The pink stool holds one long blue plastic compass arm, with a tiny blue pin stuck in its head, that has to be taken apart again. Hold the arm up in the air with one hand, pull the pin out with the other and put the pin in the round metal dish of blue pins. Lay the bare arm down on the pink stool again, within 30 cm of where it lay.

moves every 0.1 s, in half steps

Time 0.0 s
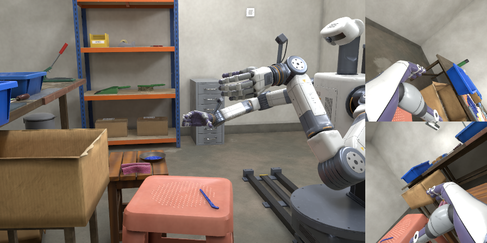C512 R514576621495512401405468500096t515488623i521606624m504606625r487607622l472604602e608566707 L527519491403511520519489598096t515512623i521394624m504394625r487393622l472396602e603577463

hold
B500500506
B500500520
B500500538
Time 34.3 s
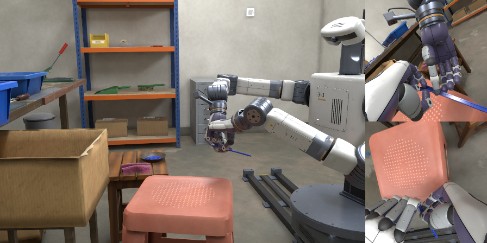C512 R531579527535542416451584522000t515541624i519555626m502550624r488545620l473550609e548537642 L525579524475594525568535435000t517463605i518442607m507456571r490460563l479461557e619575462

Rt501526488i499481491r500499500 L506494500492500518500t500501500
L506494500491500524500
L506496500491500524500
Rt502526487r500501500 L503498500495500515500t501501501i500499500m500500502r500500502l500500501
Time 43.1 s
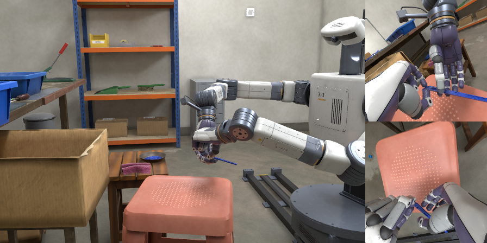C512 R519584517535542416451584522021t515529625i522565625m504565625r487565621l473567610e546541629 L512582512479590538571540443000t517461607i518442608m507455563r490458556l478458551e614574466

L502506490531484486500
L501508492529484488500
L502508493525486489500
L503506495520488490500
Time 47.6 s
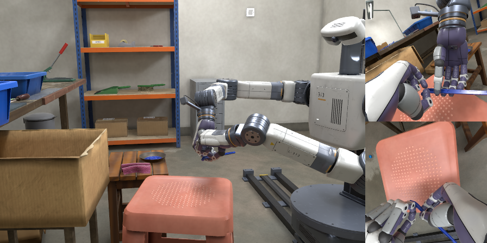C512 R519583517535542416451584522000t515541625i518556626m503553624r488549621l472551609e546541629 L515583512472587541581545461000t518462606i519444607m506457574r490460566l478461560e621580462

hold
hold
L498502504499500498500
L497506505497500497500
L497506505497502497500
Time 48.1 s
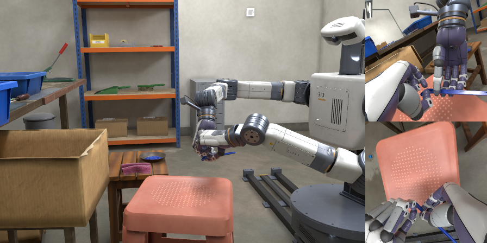C512 R519583517535542416451584522000t515541625i518556626m503553624r488549621l472551609e546541629 L514583513472587541581544461000t517463606i518443608m506457574r490460566l478461560e621579462

L497506503
L498506501500500497500
L498506501500500497500
Rt501531485i501478491m501495498
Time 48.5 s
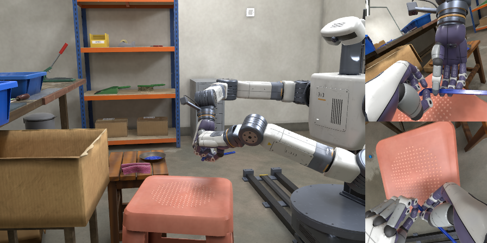C512 R519583517535542416451584522000t515542625i518556626m503553624r488549621l472551609e546541629 L514584513474588540582542460000t517463606i518443608m506457574r490460566l478461560e620579463

L500502500502502499500
hold
Lt500501501
hold
hold
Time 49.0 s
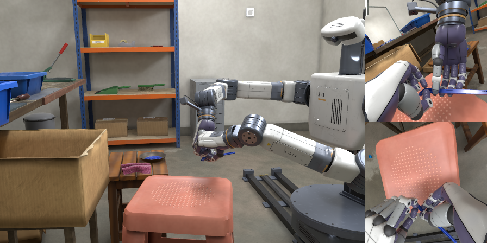C512 R519583517535542416451584522000t515542625i520557627m504553625r488549621l472551609e546541629 L514585513475588541581542460000t517463606i518443608m506457574r490460566l478461560e620579463

L498502501498496504500
L500502500497494505500t501502501
Rt500529485i499477489 L500504500497496505500
hold
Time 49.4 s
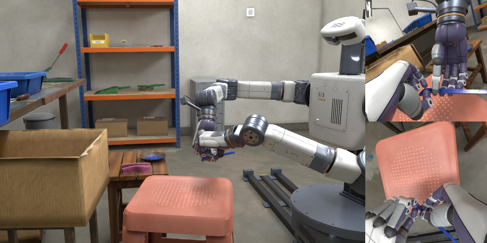C512 R519583517535542417451584522000t515542625i521557627m504553625r488549621l472551609e546541629 L514585513472588539581544461000t518463606i518443608m506457574r490460566l478461560e621580462

hold
hold
Lt500498501i501505500
Lt500497501
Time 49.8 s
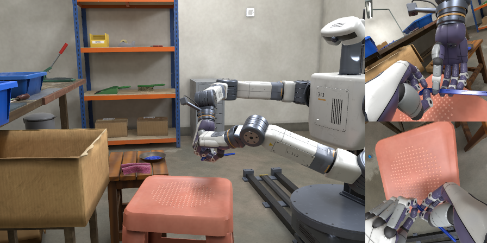C512 R519584517535542417451584522000t516542625i523557627m504553625r488549622l472551609e546541629 L514585513471588539581544461000t518462606i519444608m506457574r490460566l478461560e621580462

Li501505500
Lt500501500i500501499
Ri497477490r501496498 Lt500495497i501506496m500500498r500500498l501500498
Lt500493495i501508494m500500497r500500497l501500497
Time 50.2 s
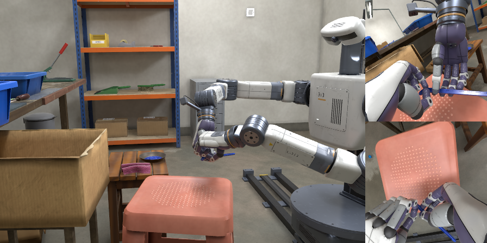C512 R519583517535542416451584522000t516542624i522557627m504553625r488550622l472551609e546541629 L514585513471588539581544461000t518461605i519446607m506457574r490460566l478461560e621580462

Lt500496498i500505498m500500497
Rt499528486i500476489 Lt501498499i501503499m500500497r500500497l500499498
hold
L500500500
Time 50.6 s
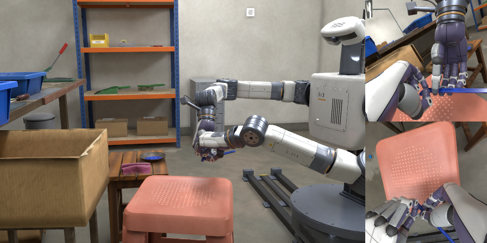C512 R519583517535542416451584522000t515542624i519558627m504553625r488548621l472551609e546541629 L514585513471588539581544461000t518461605i519447607m507457570r490460562l479460557e621580462

hold
hold
hold
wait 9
L500498500
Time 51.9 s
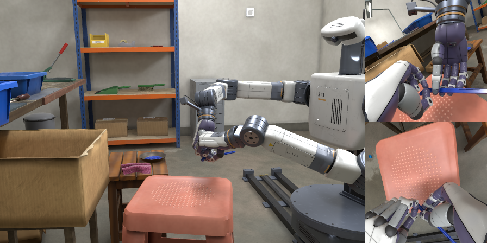C512 R519583517535542416451584522000t515542624i519557627m504553625r488548621l472551609e546541629 L514585513471588539581544461000t518461605i520447607m507457570r490460562l479460556e621580462

Rt498528486i500475488r500498499
L500498500498498501500
hold
Ri499477489 L500500500
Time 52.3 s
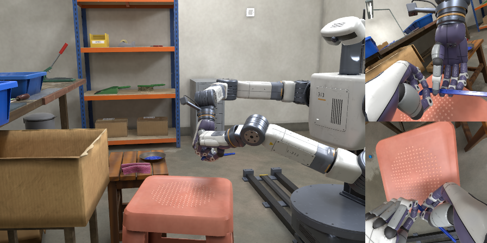C512 R519583517535542416451584522000t515542624i521557626m504553625r487550622l472551609e546541629 L514584513470588538581544462000t518461605i520447607m507457570r490460562l479460556e621580462

hold
hold
L502500499498498504500
L502498499497496508500
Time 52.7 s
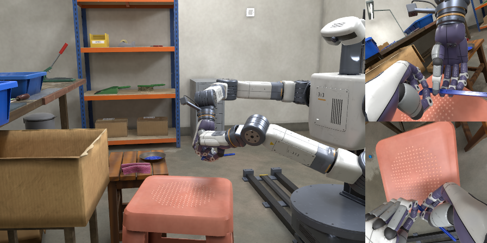C512 R519583517535542416451584522000t515542624i521556626m504554625r487550622l472551609e546541629 L514584513469587537581545462000t518461605i520447607m507457570r490460562l479460556e621580462

L503498500494496511500
L503498500494496511500e512500489
hold
Ri498478490r501495497 L500500500500498503500
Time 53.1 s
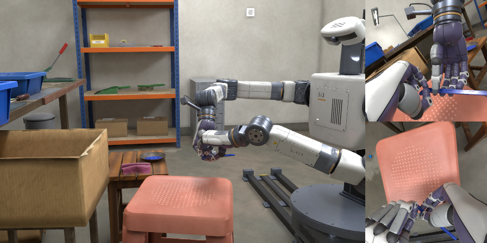C512 R519583517535542416451584522000t515541625i521556626m504554625r487550622l472551609e546541629 L514584513463587533579548462000t518461605i520447607m507457570r490460562l479460556e623580460

hold
hold
L502498499498498504500
L503496500495496507500
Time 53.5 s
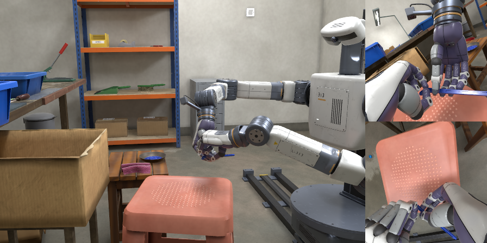C512 R519583517535542416451584522000t515541625i522556626m504554625r487551622l472551609e546541629 L514584513461586533579550463000t518461605i520447607m507457570r490460562l479460556e624580460

L504496499494494511500
L504496499495496510500
Ri498480491 L502496499495498507500
hold
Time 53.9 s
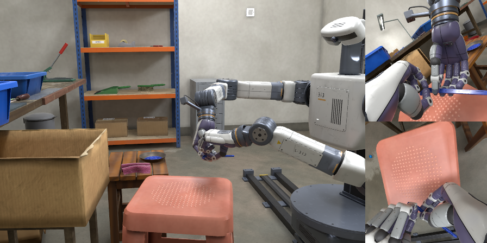C512 R519583517535542416451584522000t514541625i519555626m504553625r487551622l472551609e546541629 L514583513456585528577552463000t518461606i520447608m507457570r490460562l479460556e625581459

L500498500t501496498m500500501
Ri501479490
hold
hold
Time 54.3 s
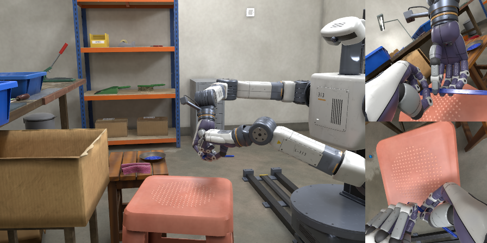C512 R519583517535542416451584522000t514541625i521555626m504554625r487551622l472551609e546541629 L514583513456585528577552463000t518461606i520447608m507457571r490460562l479460556e625581459

Rt501529486i499480491 L502496499
L502494499501498502500
L503494497
hold
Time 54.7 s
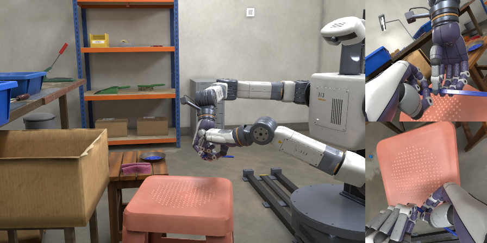C512 R519583517535542416451584522000t513540625i520553625m504553625r487551622l472551609e546541629 L515582512455585528577553464000t518461606i520447608m507457571r490460562l479460556e626582459

L502496499
hold
hold
L502496499497498503500
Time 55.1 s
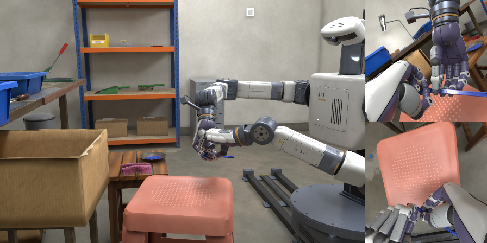C512 R519583517535542416451584522000t513539625i520553625m504553625r487551622l472551609e546541629 L515582512455585528577553464000t518461606i520447608m507457571r490460562l479460556e626582459

L503494497495496507500
Rt502531486i500483492m500496498 L504492499497496508500
L504492499497496508500
hold
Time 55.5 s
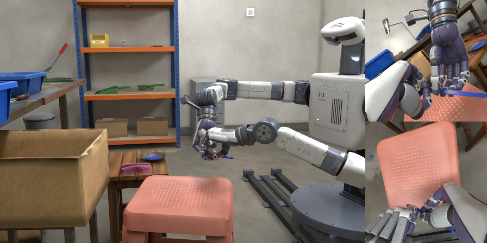C512 R519583517535542416451584522000t513539625i518552625m504553625r487552622l472551609e546541629 L515582512450583524575556464000t519461606i520447608m507457571r490460562l479460556e627583459

hold
hold
L502496499500498503500
L504494499497496505500
L506492498497496508500
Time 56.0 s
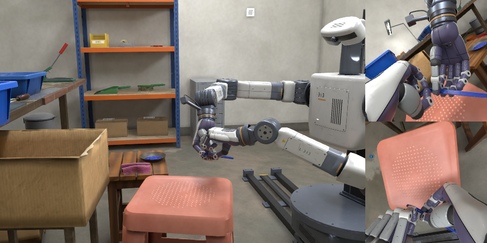C512 R519583517535542416451584522000t512538625i518552625m504553625r487552622l472551609e546541629 L515581512447582523574557465000t519461607i520448607m507457571r490460562l479460556e628583459

Rt504533485 L506492498497496508500t500495497
Ri502481491 Lt500494497i500503499
Li500504499m500500499
Lt500493496i500505498l500500499
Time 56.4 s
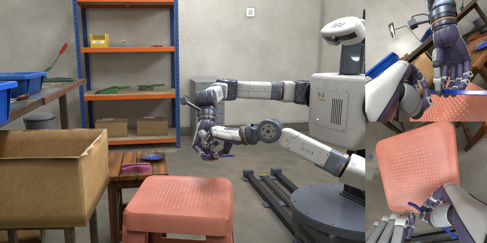C512 R519583517535542416451584522000t514540625i520554626m504553625r487550621l472551609e546541629 L516580512444580521573560466000t518461606i519447608m507457570r490460562l479460556e629584458

Ri499482492 Lt501493496i501506497m500500498r500499499
hold
Rt501531485i497486494 Lt501492495i501507496
Rt499529487i493494498m501497499r501494497 L501498502
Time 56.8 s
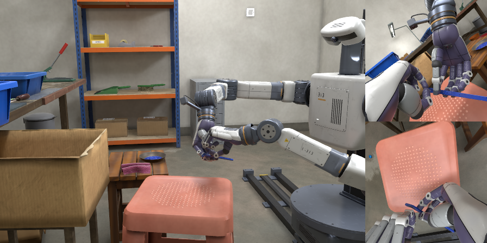C512 R519583517535542416451584522000t516539625i527552625m504553625r487552622l472551609e546541629 L516580512444580521573559465000t518460606i519447608m507457569r490459561l478460555e629584458

Rt499525489i494495498m501498499r501495497 L507490499t502490494i502508495m500499498r499500498l500499498
Rt499520492i496490496r501496498 L515480492i502509495
Rt498516494i498487495m500498499r501498499 L521470479499496498500m500500497r500500497l501499498
Rt498514495r500499500 L524468463496490495500m500500497l500499498
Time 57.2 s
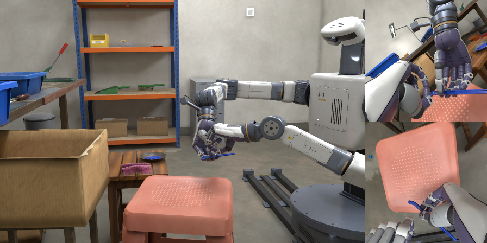C512 R519583517535542416451584522000t515541625i522557627m505554625r487550621l472551609e546541629 L518577510444581520573559466000t519459606i522447609m507456566r490459559l478459554e630583457

Rt498513495m500498499 L517480440495480491500t500492495r500499498l500499498
Ri498489496 L508496418492470488500t500493496m500499498r500499498
Rt499513495m500499499 L500506406492466485500i499508495l500500499
Ri498491497 L498508406491464484500t501494497m500499499r500499499
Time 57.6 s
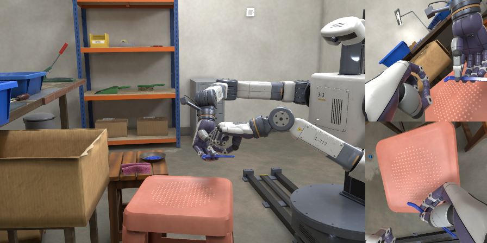C512 R519583517535542416451584522000t514540625i522555626m504554625r487552622l472551609e546541629 L521575495448585507582552477000t519459605i523448609m507455563r490458557l478458552e634580453

Rt500513496m500499500 L498510406491464484500
L499510411490466485500
L500508421492470488500t501495497i496506495
L498506440492478491500t501496498i495505496
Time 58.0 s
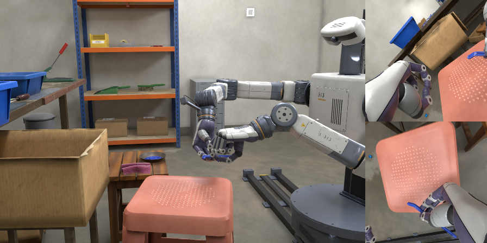C512 R519583517535542416451584522000t514540625i521555626m504554626r487552622l472551609e546541629 L521577477457590491590543494000t518459605i524448609m507455563r490457556l478458551e634577451

Rr501497499 L498504464495486494500t501498499i496503497l501500500
Lt501498500m500501502r500500501l501500501
Li501504497r500501502l501501502
Lm500501503
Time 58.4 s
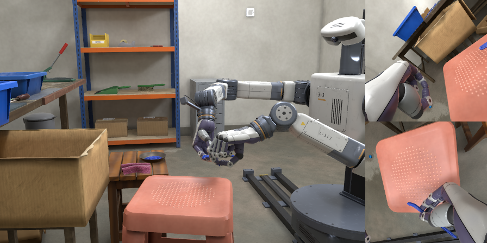C512 R519583517535542416451584522000t514540625i521555626m504554626r487551622l472551609e546541629 L521577472460591486592540499000t518459605i519447609m507456564r490458557l479459552e633576451

hold
Rt501513496 Li501505496m500500501 B500500497
B500500489
B500500477
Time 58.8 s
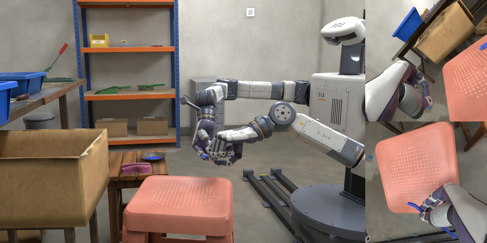C512 R519583519534542416451584523000t514540625i521555626m504554626r487551622l472551609e547541630 L520577474460591487592540498000t518459605i519447609m507456566r490458558l479459553e632576452

R498500501 Lm500500499 B500500465
Li501506496 B500500453
Lr500499499l500500499 B500500443
B500500434
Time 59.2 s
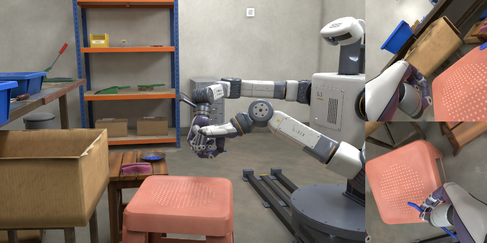C512 R512583539523542412455584529000t514540625i521555626m504554626r487551622l472551609e554541646 L507577494459591492591540486000t518459605i519447609m507456565r490458558l479459553e616576457

Lm500499499l500499499 B500500428
B500500423
B500500420
Rt502513495 B500500419
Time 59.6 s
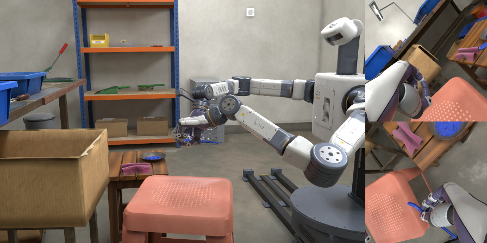C512 R507583574503542409462584538000t514540625i521555626m504554626r487551622l472551609e572541669 L493577531458591501585540467000t518459605i519447609m507455564r490457557l478458552e591576472

B500500420
B500500423
B500500428
B500500436
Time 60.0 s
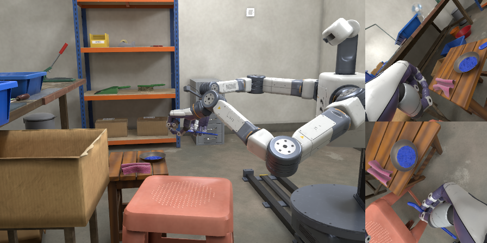C512 R510583610483542411471584545000t515540625i521556626m504554626r487551622l472551609e594541688 L486577571459591511576540449000t518459605i519447609m507455564r490457557l478458552e569576492

B500500444
B500500454
B500500466
B500500478
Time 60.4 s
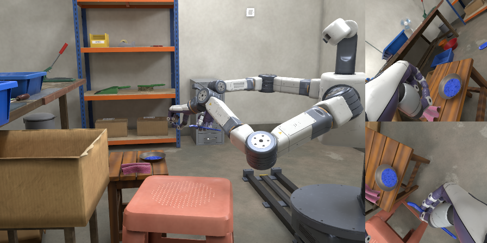C512 R516583632471542414478584549000t515540625i521556626m504554626r487551622l472551609e610541697 L487577597461591516568540439000t518459605i519447609m507455564r490457557l478458552e557576506

B500500490
hold
hold
hold
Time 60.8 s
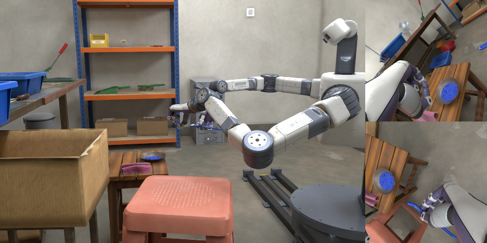C512 R517583634470542415479584549000t515540625i521556626m504554626r487551622l472551609e612541698 L487577600461591517567540437000t518459605i519447609m507455564r490457557l478458552e556576508

hold
L484514509
L465528520
L444546533
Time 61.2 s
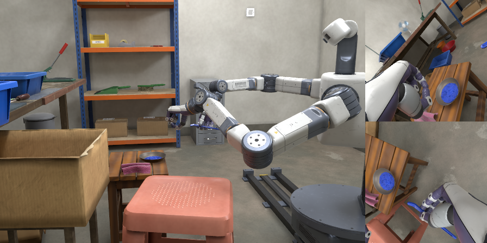C512 R517583634469542415479584549000t515540625i521555626m504554626r487551622l472551609e612541698 L484580601462591517567540437000t518459605i519447609m507455564r490457557l478458552e556577511

L431554539500502500500t501498500i502507495
L426558541
L428558539t501497500i502508494m500500499r499500499
L435560535501500502500t501496499l500500499
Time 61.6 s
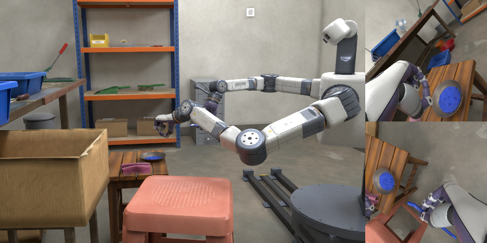C512 R517583634469542415479584549000t515540625i521556626m504554626r487551622l472551609e612541698 L470591609462591517567539437000t518460606i521447609m507455564r490457557l478458552e554578523

L445560532t501495498i500508493
L456560525m500500499
L468560518501500502500r500499499
L482560510i501508494
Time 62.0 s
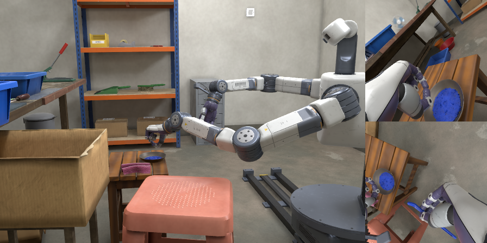C512 R517583634469542415479584549000t515540625i521556626m504554626r487551622l472551609e612541698 L461603614462591518566540437000t518461607i519448608m507455563r490457556l478458551e553579533

L493556504
L498546501
L500538500
L500522500
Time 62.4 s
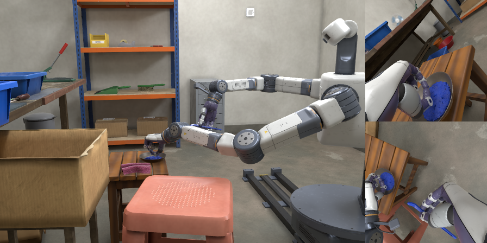C512 R517583634470542415479584549000t515540625i521556626m504554626r487551622l472551609e612541698 L460613615462591518566540437000t518461607i519448608m507455563r490457556l478458551e555582535

hold
hold
hold
L500500500
Lt501495498i501507496
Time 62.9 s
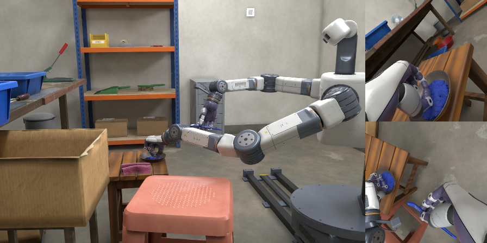C512 R517583634470542415479584549000t515540625i521556626m504554626r487551622l472551609e612541698 L460614615462591518566540437000t518461607i519448608m507455563r490457556l478458551e555582536

Rt502512496m500498499 L500504500i501506496
L500506500t501496498
L500508500i501505496m500500501
L500508500r500501501l501500501
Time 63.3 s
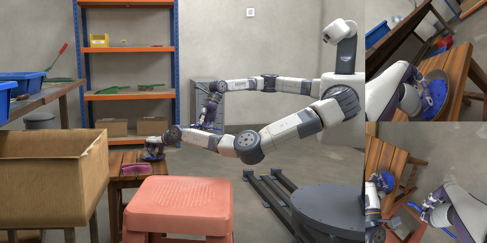C512 R517583634469542415479584549000t515540625i521555626m504554625r487551622l472551609e612541698 L460615615462591518566540437000t518461607i519448608m507455563r490457556l478458551e555583536

L500510500
L500510500i501504497m500500501r500501501
L500508500t500496498i501504498m500501502r500500501
L500500500l500501501
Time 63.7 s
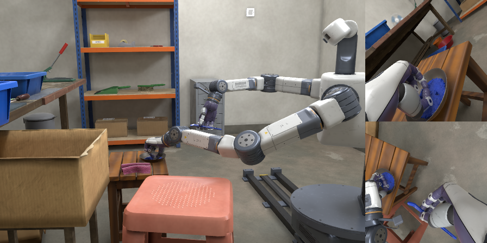C512 R517583634469542415479584549000t515540625i521555626m504554625r487551622l472551609e612541698 L460616615462591518566541437000t518461607i519447608m507456565r490458557l479459552e555583536

hold
hold
hold
hold
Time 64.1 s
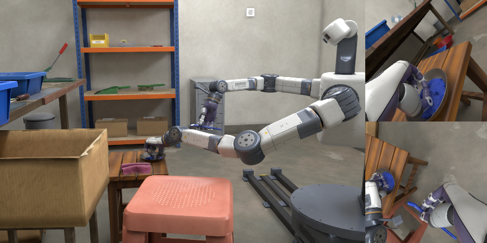C512 R517583634469542415479584549000t515540625i521555626m504554625r487551622l472551609e612541698 L460616615462591518566540437000t518461607i519447609m507456565r490458558l478459553e555583536

hold
hold
Lr500500501
L500500497t500498498i500503498m500500501r500501501l501500501
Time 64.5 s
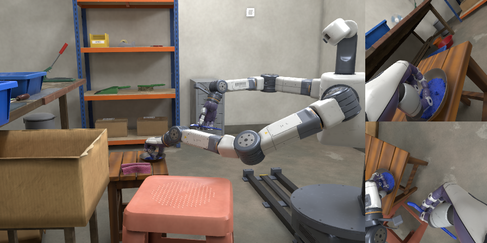C512 R517583634469542415479584549000t515540625i521555626m504554625r487551622l472551609e612541698 L460616615462591518566540437000t518461607i519447609m507456565r490458558l478459553e555583536

Lt500501499i500498499m500500505r500502504l501501504
Lt500505500i499493499m499500506r500500504l500501503
Lt500506501i499492500r500500504l501502503
Lm500499503r500499503l501501503
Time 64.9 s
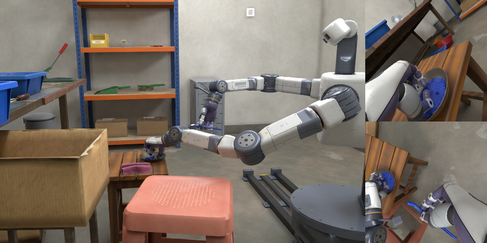C512 R517583634469542415479584549000t515540625i521555626m504554625r487551622l472551609e612541698 L460616615462591518566541437001t518465606i518441608m506456571r490459563l479461557e555583536

Lt500504500m500500502r500500502
Lt500503500m500500502r500500502
Lr500501501l500500501
L500502500t500503501m500500501r500501501
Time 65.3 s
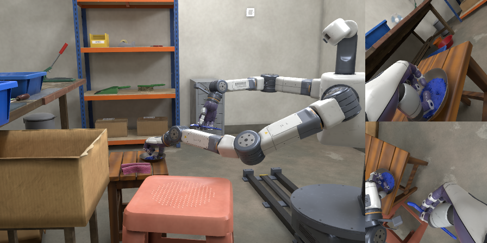C512 R517583634469542415479584549000t515540625i521555626m504554625r487551622l472551609e612541698 L460616615462591518566540437004t518466606i518439608m506456573r490459565l479462559e555583536

L500500500r500501501
L500498500
L500496500
L500494500
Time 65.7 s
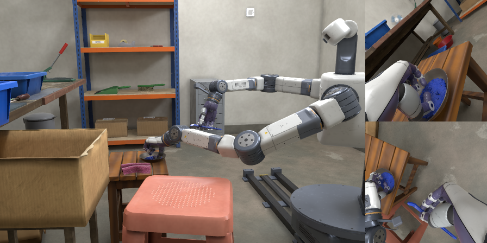C512 R517583634470542415479584549000t515540625i521555626m504554625r487551622l472551609e612541698 L460616615462591518566540437006t518468606i518439608m506456574r490460566l479462559e555583536

Lt500500501
Lt500499500
Lt500498500
hold
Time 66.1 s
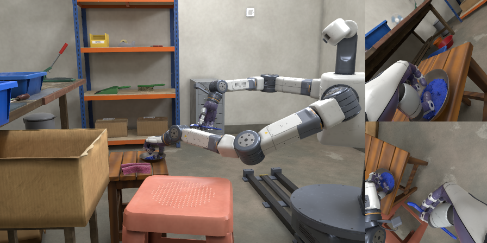C512 R517583634470542415479584549000t515540625i521555626m504554625r487551622l472551609e612541698 L460615615462591518566540437005t518468607i518439608m506456574r490460566l479462559e555583536

hold
hold
hold
hold
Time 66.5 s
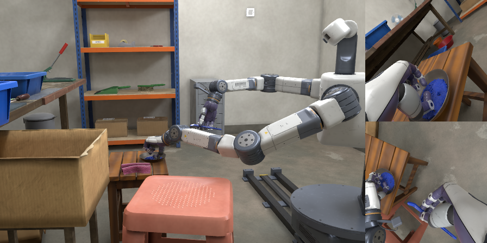C512 R517583634470542415479584549000t515540625i521555626m504554625r487551622l472551609e612541698 L460615615462591518566540437005t518467607i518439608m506456574r490460566l479462559e555583536

L500476500
L502448499
L509418495
L523408490
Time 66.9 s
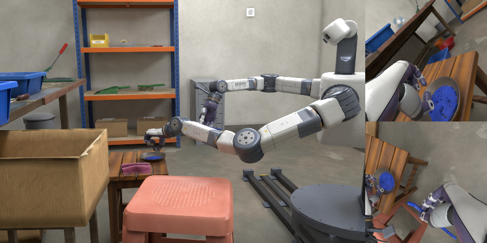C512 R517583634470542415479584549000t515540625i521555626m504554625r487551622l472551609e612541698 L461604614462591518566541437004t518467607i518439608m506456574r490460566l479462559e554580534

L544408477
L561418470
L576428462
L583436462e509496428
